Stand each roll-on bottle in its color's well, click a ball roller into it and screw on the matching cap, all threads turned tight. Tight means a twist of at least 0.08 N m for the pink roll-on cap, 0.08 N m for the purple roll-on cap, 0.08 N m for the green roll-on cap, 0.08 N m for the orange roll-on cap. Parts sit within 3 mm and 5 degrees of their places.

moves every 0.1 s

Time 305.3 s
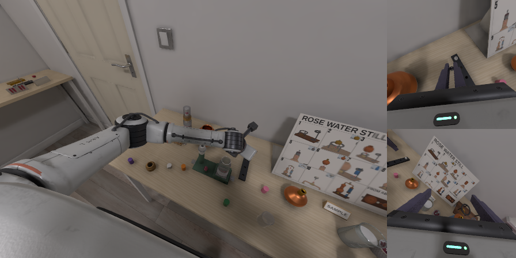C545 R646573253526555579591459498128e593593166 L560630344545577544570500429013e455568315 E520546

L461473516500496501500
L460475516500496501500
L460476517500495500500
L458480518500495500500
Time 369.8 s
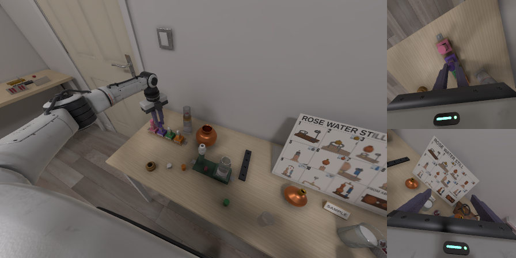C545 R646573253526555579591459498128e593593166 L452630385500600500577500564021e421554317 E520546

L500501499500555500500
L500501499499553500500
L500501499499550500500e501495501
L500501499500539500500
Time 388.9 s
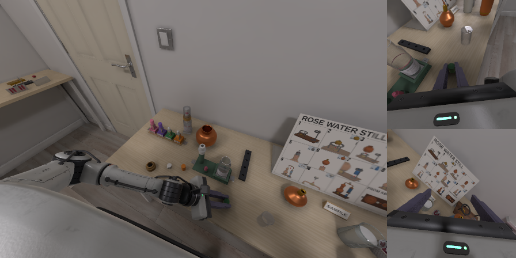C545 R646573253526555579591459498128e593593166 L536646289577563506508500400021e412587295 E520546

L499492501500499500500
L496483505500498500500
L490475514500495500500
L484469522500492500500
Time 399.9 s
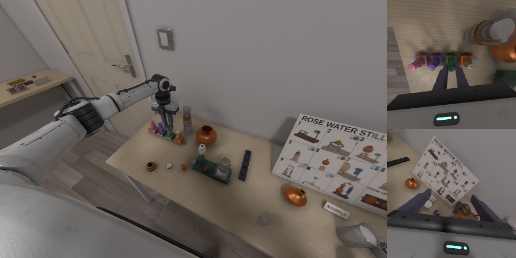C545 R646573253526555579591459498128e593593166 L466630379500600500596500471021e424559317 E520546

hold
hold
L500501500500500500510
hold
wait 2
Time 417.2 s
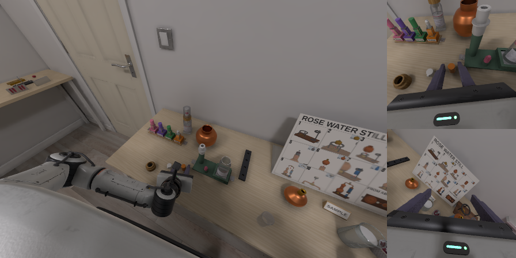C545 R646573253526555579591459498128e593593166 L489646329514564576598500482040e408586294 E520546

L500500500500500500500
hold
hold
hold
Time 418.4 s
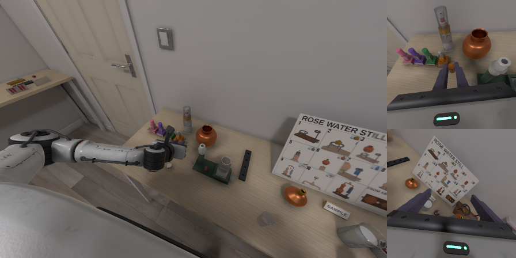C545 R646573253526555579591459498128e593593166 L484627355519564574597500475021e399570299 E520546

L491478547500504500500
L491480545500504500500
L493488535
L495495524501502499500
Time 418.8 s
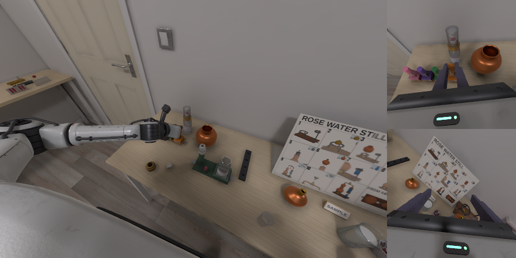C545 R646573253526555579591459498128e593593166 L481620372523564573595500470021e395562301 E520546

L497499512
L499500504500500500500
L500500500
hold
hold
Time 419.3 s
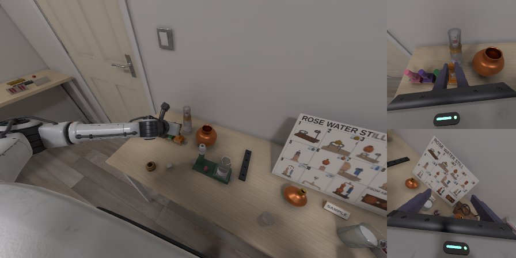C545 R646573253526555579591459498128e593593166 L480620374523564573595500470021e395561301 E520546

hold
hold
L500501499
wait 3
L501505500
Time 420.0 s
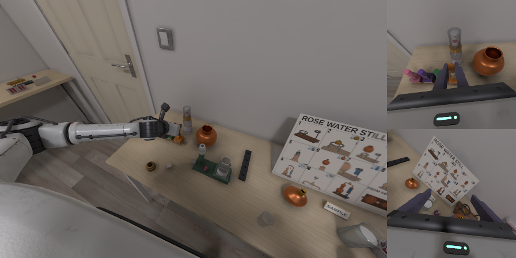C545 R646573253526555579591459498128e593593166 L480620374523564573595500470021e395561301 E520546

L501511499
L500514499
L499514500
L500513500
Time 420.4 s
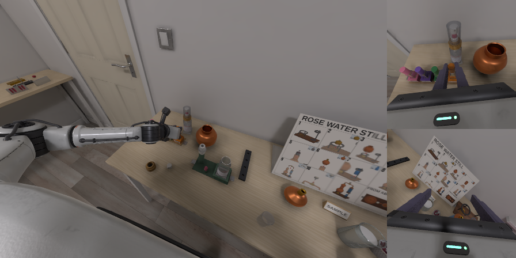C545 R646573253526555579591459498128e593593166 L480626374523564573595500470021e396564301 E520546

L501511500
L500507500
hold
hold
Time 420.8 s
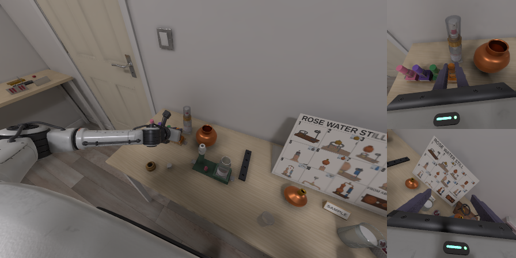C545 R646573253526555579591459498128e593593166 L480628374523564573595500470021e396565300 E520546

L500501500500500500515
hold
hold
L500501500
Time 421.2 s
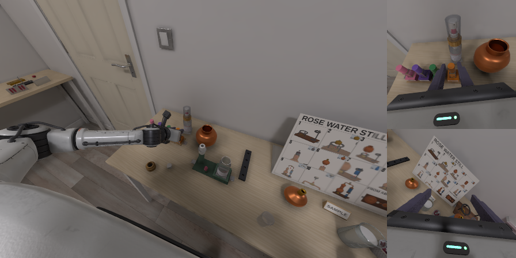C545 R646573253526555579591459498128e593593166 L480629374523564573595500470036e396565300 E520546

L500500500499500501500
L500500500493500502500
L499500500487500504500
L499500499480500507500
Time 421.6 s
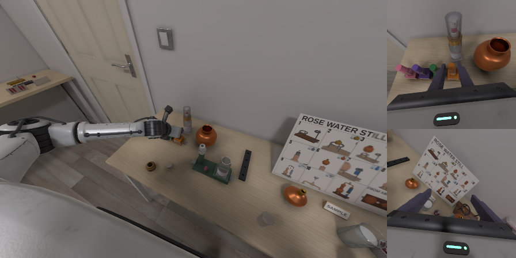C545 R646573253526555579591459498128e593593166 L480629374520575564595500470036e398563303 E520546

L499501498474500509500
L500501498472499509500
L500501497471497508500
L500501496471489506500
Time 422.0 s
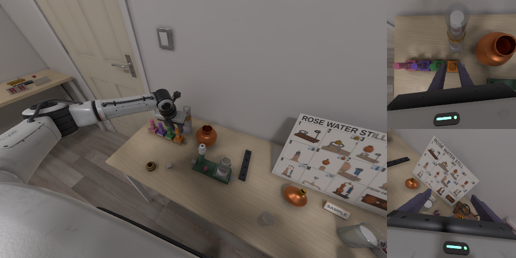C545 R646573253526555579591459498128e593593166 L479629373509594532596501472036e410557312 E520546

L501501496472478505500
L501501497479465502500e541497514
L500500498487455500500
L498500499494450499500
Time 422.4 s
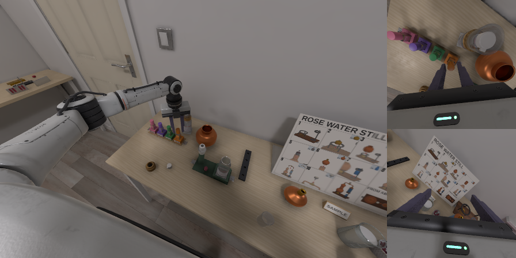C545 R646573253526555579591459498128e593593166 L480629372500600500595500530036e427556319 E520546

L499501500499449500500
L500501501500449501500e502501500
L500500501500449500500
L499500501501449500500
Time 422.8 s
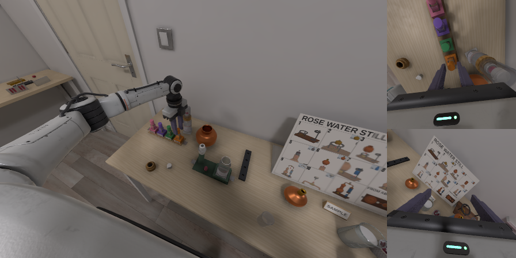C545 R646573253526555579591459498128e593593166 L480630372500600500555500584036e428557319 E520546

L499500500500449500500
L500500500500449500500
L500501500500449501500e501502499
L500500500500449500500
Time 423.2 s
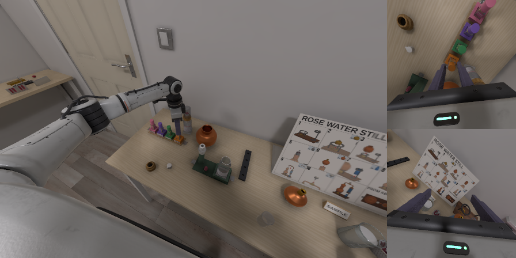C545 R646573253526555579591459498128e593593166 L480630372500600500470500596036e428559318 E520546

L500499500500448500500
L500500500500448500500
L500501500500449500500
L500501500500449500500e501502500
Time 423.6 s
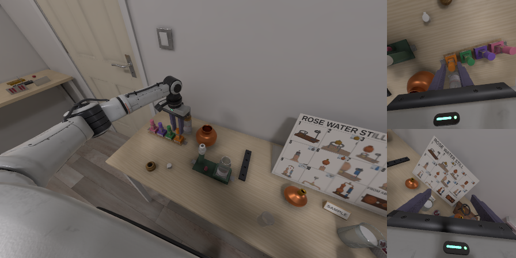C545 R646573253526555579591459498128e593593166 L480630372500600500416500555036e428561317 E520546

L500500500500449500500
L500499500500449500500
L501500499500449500500
L500501499500448500500
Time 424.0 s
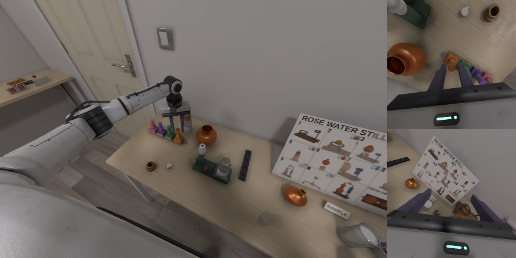C545 R646573253526555579591459498128e593593166 L480630372499600500404499470036e429562317 E520546

L500500500500450500500e500501499
L500500501500459500500
L499500500500470500479
L500500500500483500500
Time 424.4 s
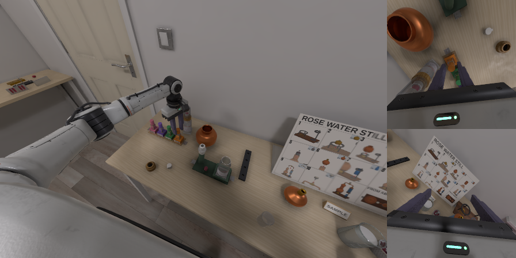C545 R646573253526555579591459498128e593593166 L480630372499600500432500426036e429563317 E520546

L500500500
hold
hold
hold
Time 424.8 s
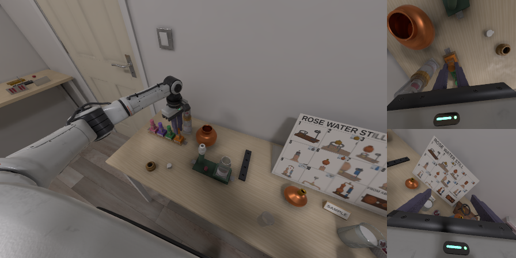C545 R646573253526555579591459498128e593593166 L480630372499600500436500423022e429564317 E520546

L500500500500503500500
L500500500500520500492
L500500500500538500500
L500500500500549499500
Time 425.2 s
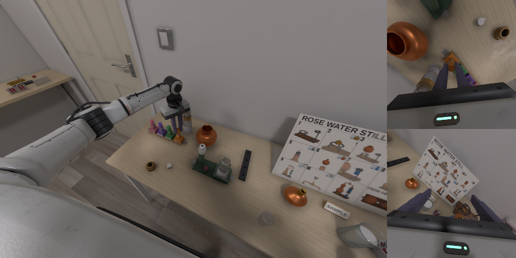C545 R646573253526555579591459498128e593593166 L480630372499600500411500454021e429563317 E520546

L500500500500553499500
L501500500500554500500
L501501500500554500500e500493503
L501501500499555500500
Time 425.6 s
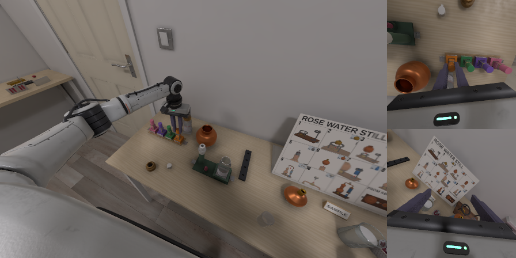C545 R646573253526555579591459498128e593593166 L479630372499600500406499534021e428561318 E520546

L501500500499555499500
L501501499500555499500
L501501499500555499500
L501501499500555500500
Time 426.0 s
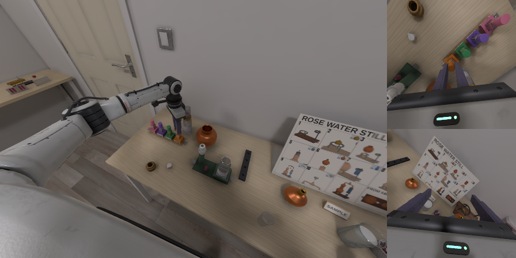C545 R646573253526555579591459498128e593593166 L479630372500600500453500588021e428560318 E520546

L501501500500554500500e499494502
L501501500499554499500
L501501500499555499500
L501501499500555500500
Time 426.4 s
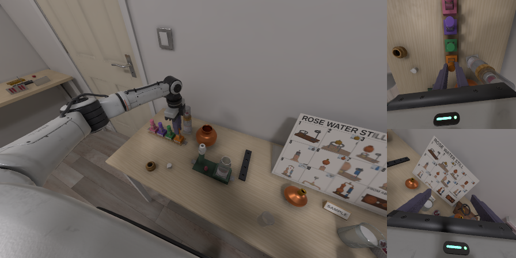C545 R646573253526555579591459498128e593593166 L480630372500600500533500594021e428557318 E520546

L501501499500555500500
L501501499499555499500
L500501499499554499500e499495501
L500501499500554500500
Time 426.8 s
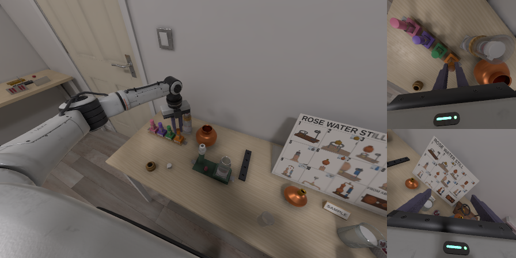C545 R646573253526555579591459498128e593593166 L480630372500600500596500529021e428556319 E520546

L500501499500554500500
L500501500499552500500
L500501500499545499500
L500501500500527499500
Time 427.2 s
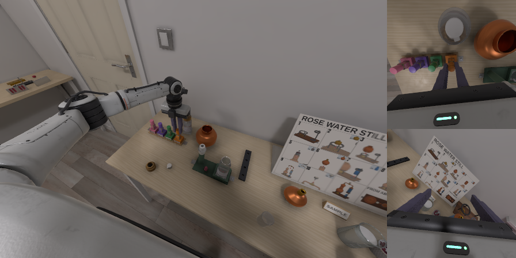C545 R646573253526555579591459498128e593593166 L480630372500600500593500464021e428556319 E520546

L500501499500510500500
hold
hold
L500501500500499500510
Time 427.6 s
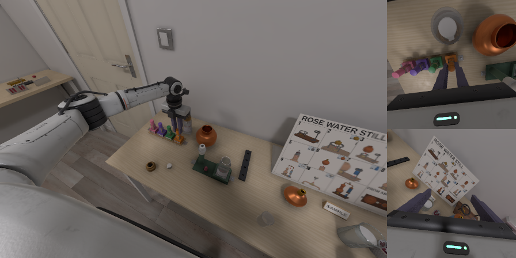C545 R646573253526555579591459498128e593593166 L480630372500600500590501456021e427556319 E520546

hold
hold
hold
L500500500500497500500
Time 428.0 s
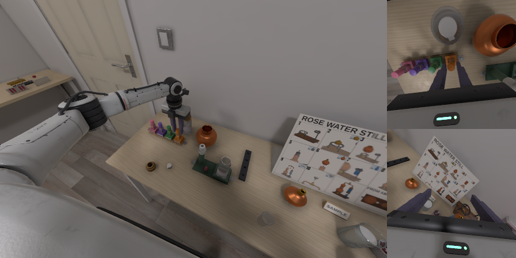C545 R646573253526555579591459498128e593593166 L480631372499600500590501457031e427556319 E520546

L500500500500480500500
L500500500500462500500e501499501
L500500500500452500500
L500499500500447500500
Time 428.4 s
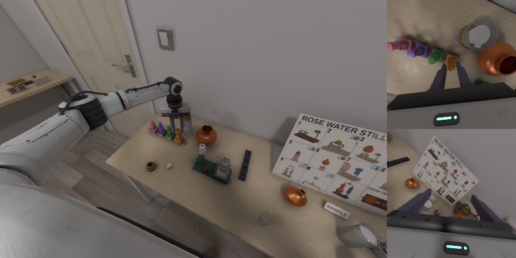C545 R646573253526555579591459498128e593593166 L480631372499600500599501515031e428556319 E520546

L500500500500445500500
L500500500500446500500
L500500500500446500500e499501499
L500500500500445500500
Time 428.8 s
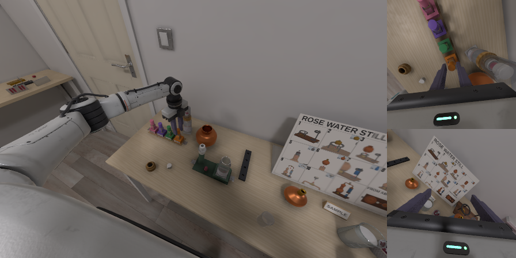C545 R646573253526555579591459498128e593593166 L480631372500600500556500583031e428557318 E520546

L500500501500445500500
L500500500500446500500
L500500500500446500500
L500500500500445500500e500501500
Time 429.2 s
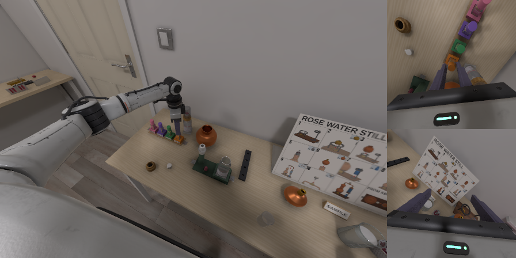C545 R646573253526555579591459498128e593593166 L480630372500600500476500597031e428559318 E520546

L500500500500445500500
L500500500500445500500
L500500499500446500500
L500500500500446500500
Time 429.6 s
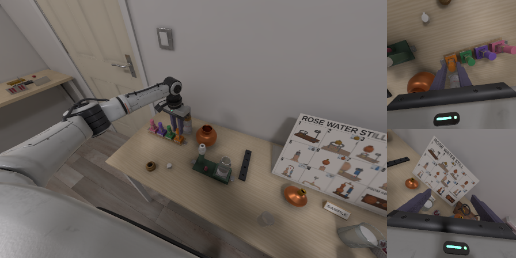C545 R646573253526555579591459498128e593593166 L480630372500600500412500547031e428561317 E520546

L500500500500445500500
L500501500499445500500e503502500
L500500500499446500500
L500499500500446500500
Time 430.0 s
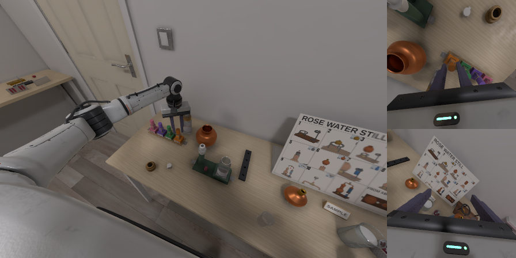C545 R646573253526555579591459498128e593593166 L480630372500600500403500476031e429562317 E520546

L500500499500449500500
L500500500500455500500
L500501500500473500500
L500500500500491500500
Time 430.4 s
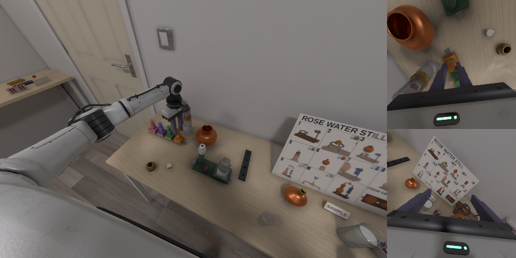C545 R646573253526555579591459498128e593593166 L480631372500600500435500424031e429565316 E520546

hold
L500500500500500500484
hold
hold
hold
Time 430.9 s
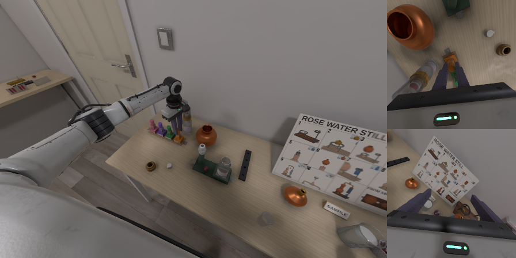C545 R646573253526555579591459498128e593593166 L480630372500600500436500423024e429565316 E520546

hold
hold
L500500500500504500492
L500500500500520500500
L500500501500538500500e498493502
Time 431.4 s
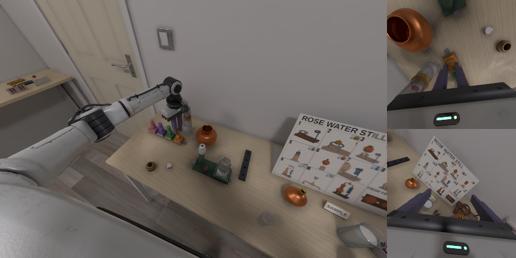C545 R646573253526555579591459498128e593593166 L480630372500600500431500427021e429564316 E520546

L500500500500548500500
L500500500500552500500
L501500500500554499500
L501500500500555499500
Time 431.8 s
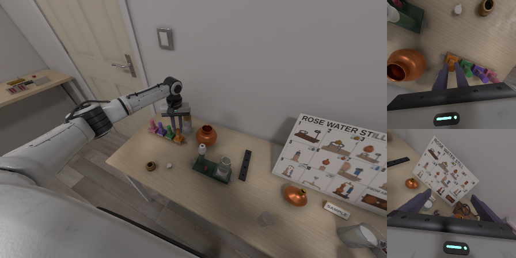C545 R646573253526555579591459498128e593593166 L479631372499600500400499503021e429562317 E520546

L501500500500555499500
L501500500500555500500e499493502
L502501500500555500500
L501500500500555499500
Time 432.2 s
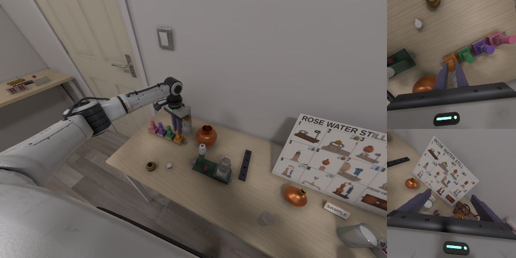C545 R646573253526555579591459498128e593593166 L479631372499600500435499576021e428560318 E520546

L501501499499554499500
L501501499499554499500
L501501499499555499500
L501501499499555499500e499494502
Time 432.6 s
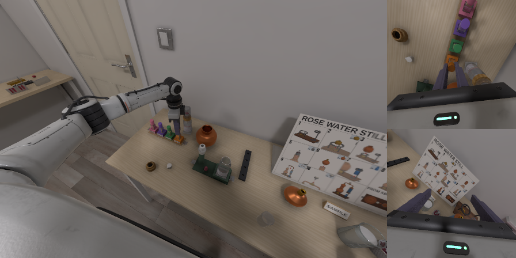C545 R646573253526555579591459498128e593593166 L479631372499600500502500600021e428559318 E520546

L501501499500555500500
L501501499500555500500
L501501499499555500500
L500501499499554499500
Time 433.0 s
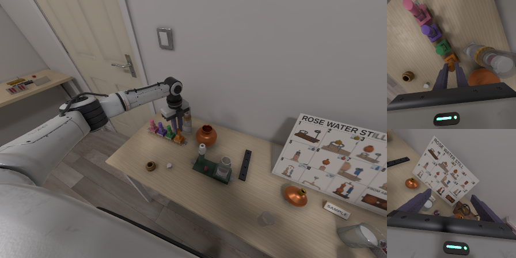C545 R646572253526555579591459498128e593593166 L480631372499600501582500557021e428557319 E520546

L500501499499554499500
L500501499499554500500e500495501
L500501499499552500500
L500501499499545500500
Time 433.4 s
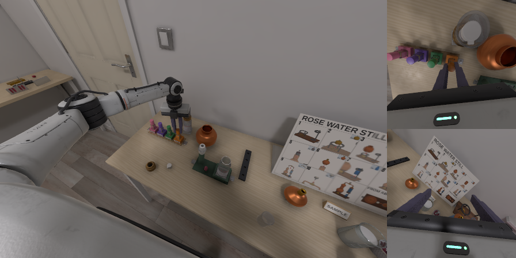C545 R646573253526555579591459498128e593593166 L480631372500600500598500479021e427555319 E520546

L500501499500527500500
hold
hold
L500501499499500500500
hold
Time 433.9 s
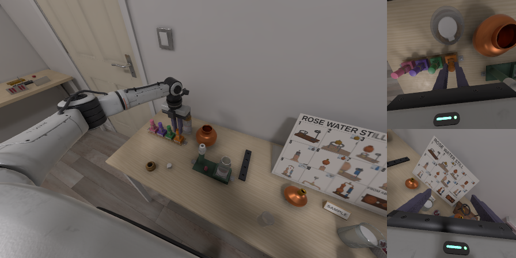C545 R646573253526555579591459498128e593593166 L480631372500600501590501456021e427555319 E520546

hold
L500501499499500500510
hold
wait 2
L500499501500496500500
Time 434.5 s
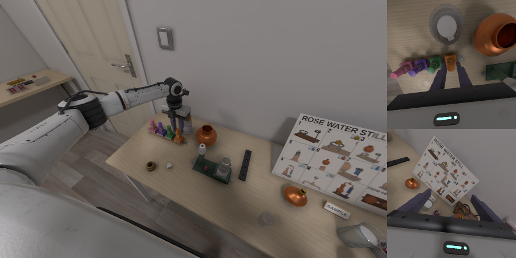C545 R646573253526555579591459498128e593593166 L480631372500600500590500456031e428555319 E520546

L500499501500480500500
L500500500500462500500
L499500500500452500500
L499500500500447500500e499500500
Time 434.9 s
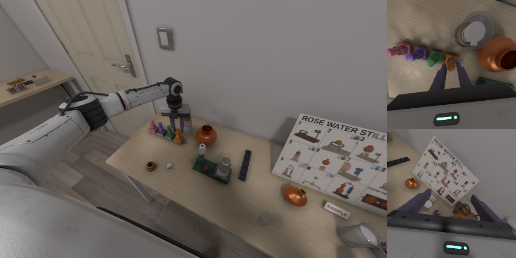C545 R646573253526555579591459498128e593593166 L480631372500600500600500504031e428556319 E520546

L500500500500445500500
L500500500500446500500
L500500500500446500500
L500500500500445501500
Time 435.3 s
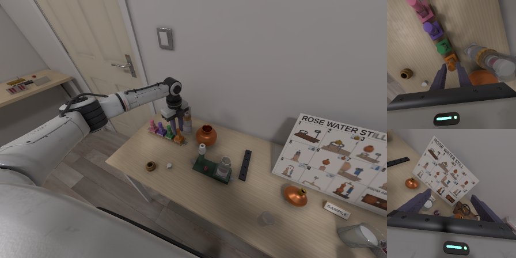C545 R646572253526555579591459498128e593593166 L480631372500600500564500577031e427557318 E520546

L500500500500445501500
L500501500500445500500e500501499
L500500500500446500500
L500499500500446500500
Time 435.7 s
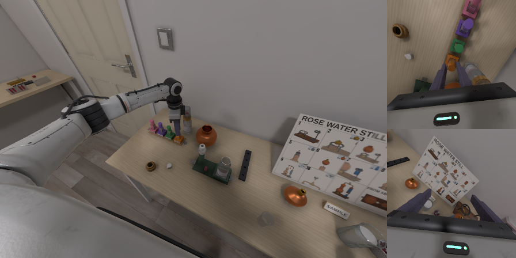C545 R646573253526555579591459498128e593593166 L480631372500600500496500600031e428559318 E520546

L500500500500445500500
L500501500500445500500
L500501500500446500500e501502500
L500500500500446500500
